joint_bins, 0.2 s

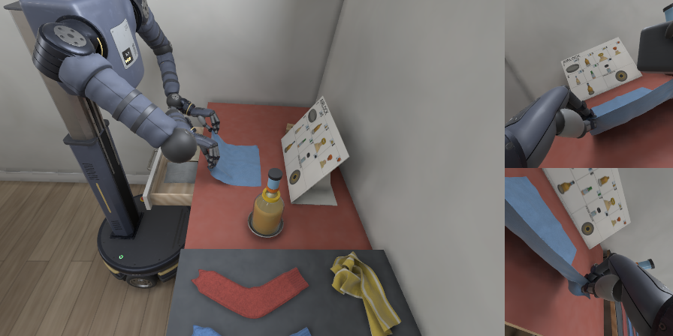R joints 55 16 -117 110 4 -111 100, 384 -86 858, 20 -43 -88, 98 4 20, 0, tips 16 45 125, 22 56 127, 4 50 126, -13 47 122, -28 49 109. L joints 3 51 -71 116 -64 -53 122, 373 137 857, 51 -32 -80, -85 -4 -53, 0, tips 14 -40 125, 21 -51 126, 4 -48 126, -13 -47 122, -28 -49 110. Torso joints 809. Base. Camera 492 -847 1572, 5 73 -69, 100 1 8

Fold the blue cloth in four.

131 129 130 127 132 131 126 0 128 128 128 128 128 128 128 128 128 128 128 128 128 128 128 131 129 129 129 136 131 125 0 128 128 128 128 128 128 128 128 128 128 128 128 128 128 128 128 128 128 128
